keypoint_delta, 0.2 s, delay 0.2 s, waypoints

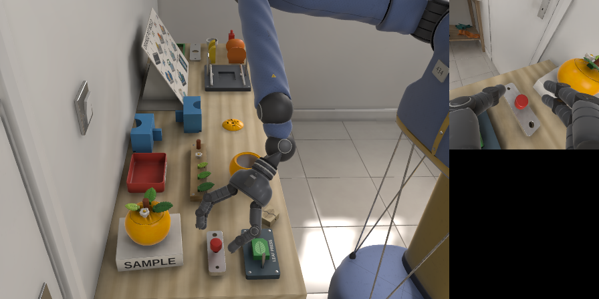R 7 771 696, -57 58 -58, -80 -23 55, 72, tips 0 -48 176, 15 47 178, -15 47 178. Camera 858, 2 60 80, 100 -3 0

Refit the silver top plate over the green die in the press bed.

R499502500506502498498500502t500500500i500501500m500500500
